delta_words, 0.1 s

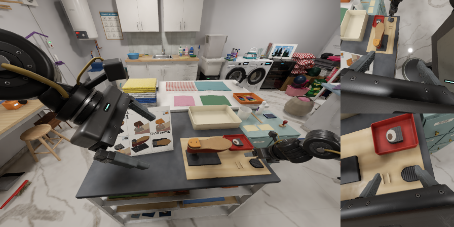R 471 561 365, -4 87 48, 100 1 7, 88. L -54 200 174, 64 75 15, -1 20 -98, 110. Base. Camera 665, 0 60 80, 100 0 0

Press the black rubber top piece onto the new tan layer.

R right 31 down 30 near 3 tipaway 1 L left 1 B500500500
